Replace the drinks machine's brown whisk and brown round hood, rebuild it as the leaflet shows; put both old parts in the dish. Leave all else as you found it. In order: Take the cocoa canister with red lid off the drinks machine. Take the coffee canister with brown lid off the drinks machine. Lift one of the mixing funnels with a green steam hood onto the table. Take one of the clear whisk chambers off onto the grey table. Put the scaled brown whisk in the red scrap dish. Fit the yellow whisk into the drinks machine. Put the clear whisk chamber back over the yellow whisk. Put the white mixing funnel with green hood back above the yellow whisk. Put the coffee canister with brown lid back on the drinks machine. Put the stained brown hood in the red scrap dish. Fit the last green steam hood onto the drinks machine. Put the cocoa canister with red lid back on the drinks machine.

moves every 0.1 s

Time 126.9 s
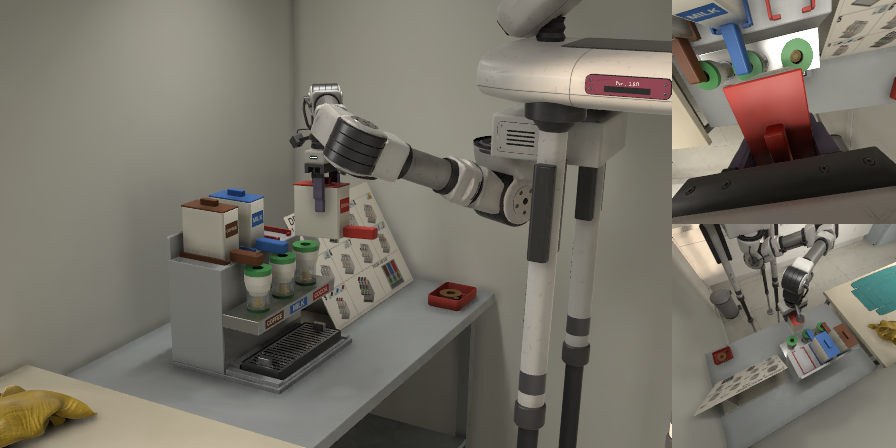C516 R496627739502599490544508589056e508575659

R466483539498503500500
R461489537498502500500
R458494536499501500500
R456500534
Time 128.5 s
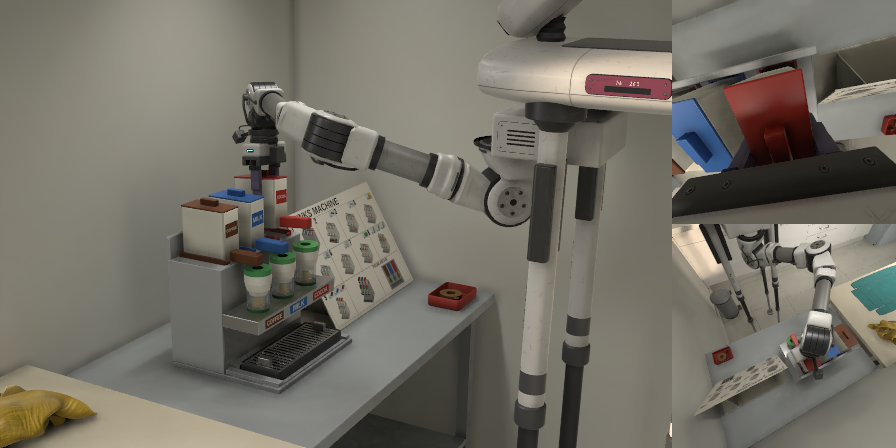C516 R460630769502599488548510587056e497580696

R500508501
R500505502
R499503504
R499502502503500500500
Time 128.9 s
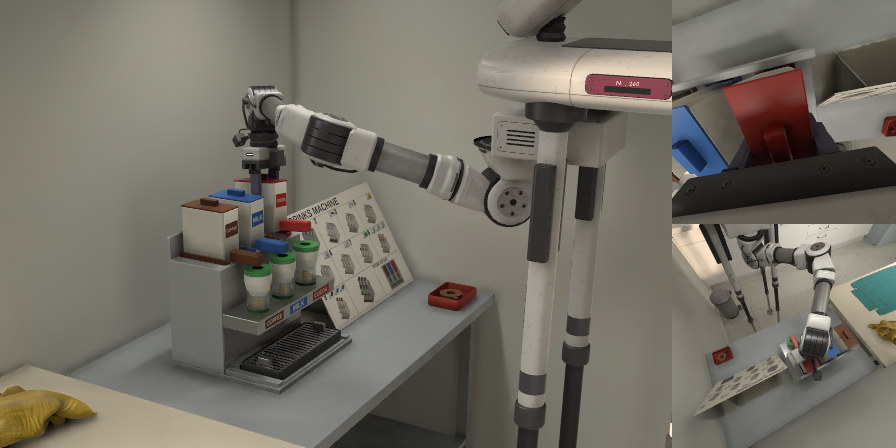C516 R459632770502599488548510587056e497581696

R500504498506500501500
R500505496508500501500
R500506496508500501500
R500506497506500500500
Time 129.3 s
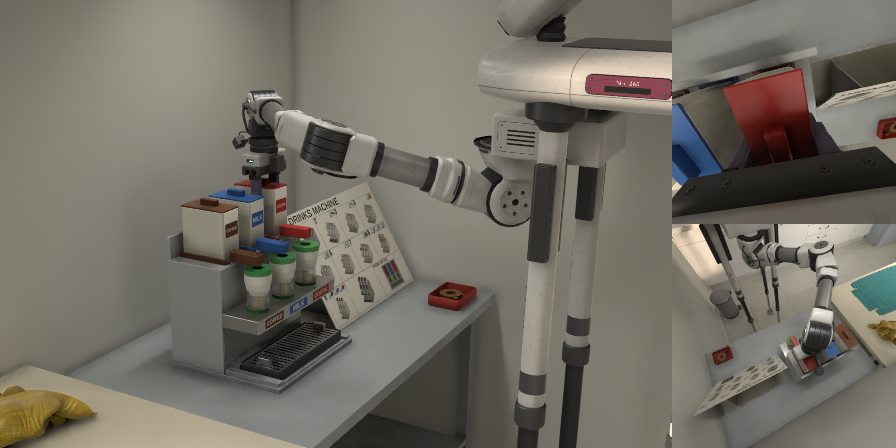C516 R459635768501600498548502588056e497583689

R500506498
R500504499501500500500
hold
hold
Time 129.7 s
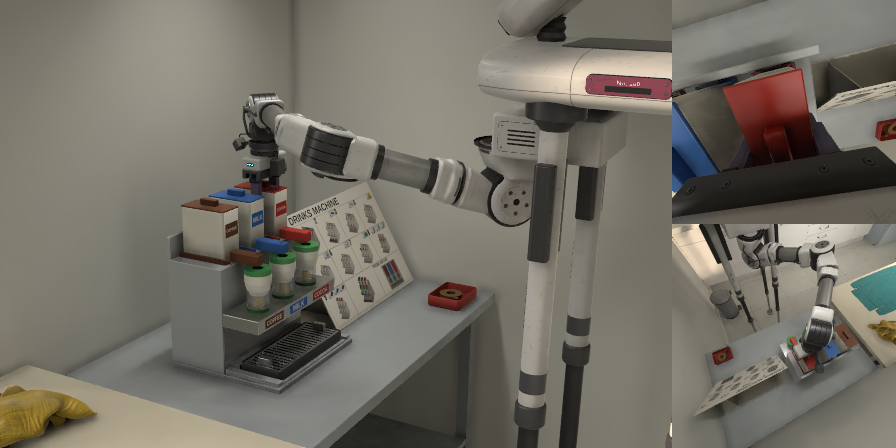C516 R459636768500600500548500588056e497584687

hold
R500500500500500500500
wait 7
R500500500500500500522
hold
hold
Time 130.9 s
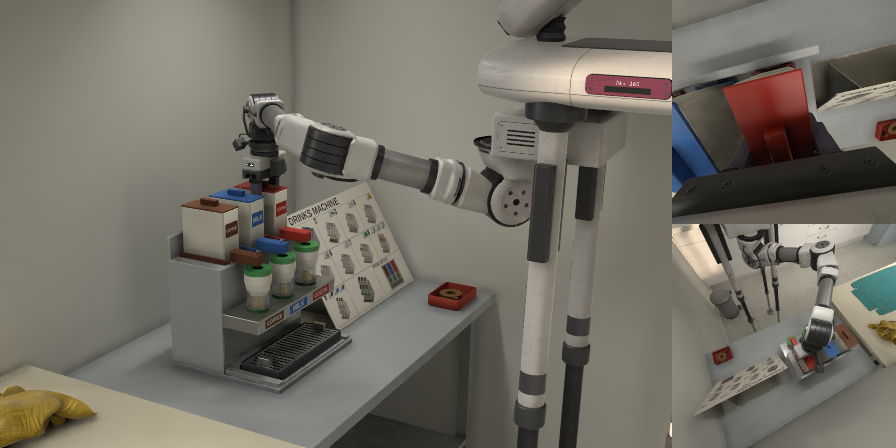C516 R459636768500600500548500588064e497584686

hold
hold
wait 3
R500490500
R500479499500500499500
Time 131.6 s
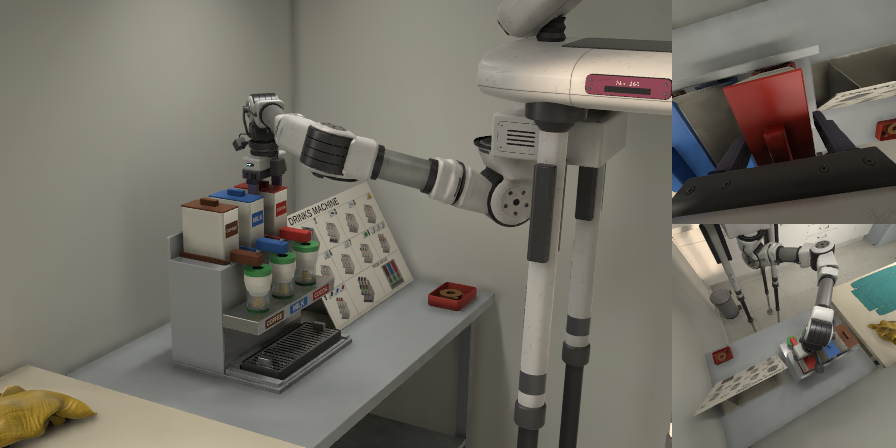C516 R459635768500600500548500588078e497584686

R501464499
R504457497
R513453492
R522456486
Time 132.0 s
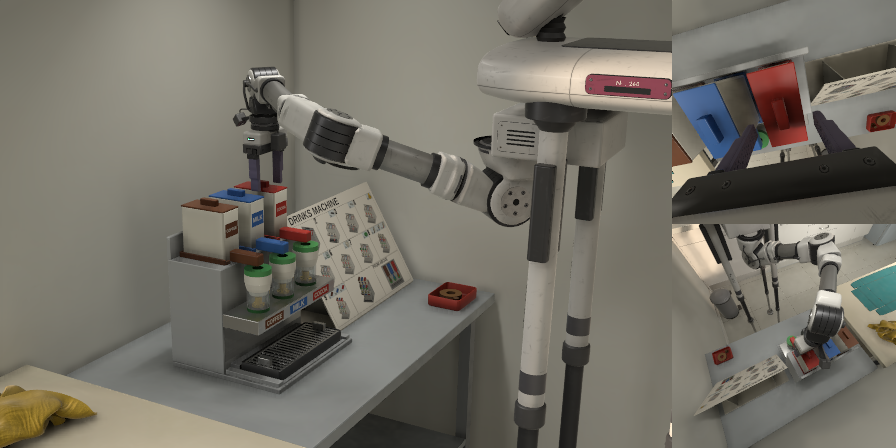C516 R462619767501600500548499588078e499577687

R530462480
R535468476
R538475472500500500500
R540480470
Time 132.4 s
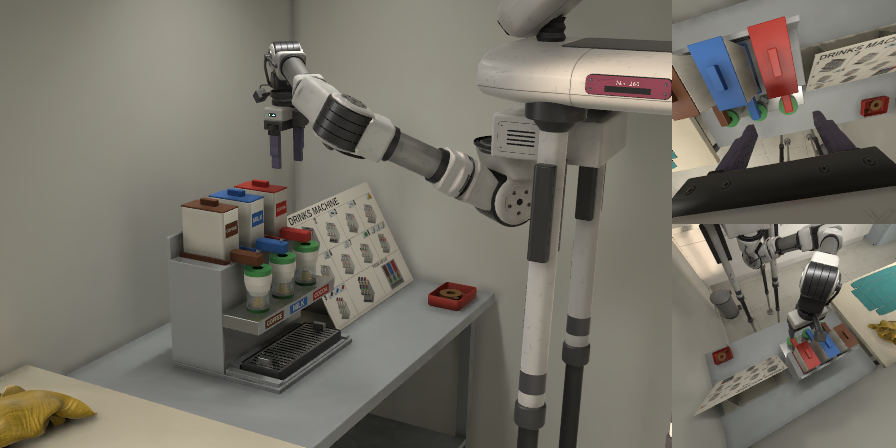C516 R473607759500600500548500588078e505569675

R541486468500500500500e519489461
R541491466e521492459
R540497463e522496458
R539501462
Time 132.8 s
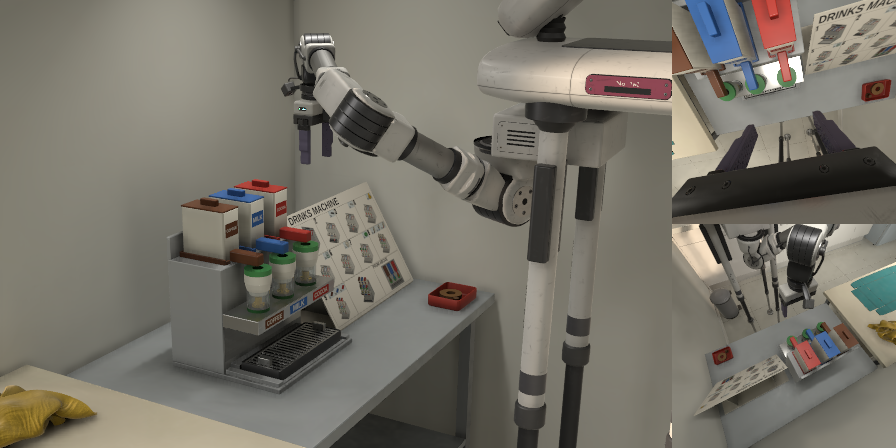C516 R490602747499600500548500588078e513565660

R535508462500500499500
R530514464
R520517472
R511517483500500500500
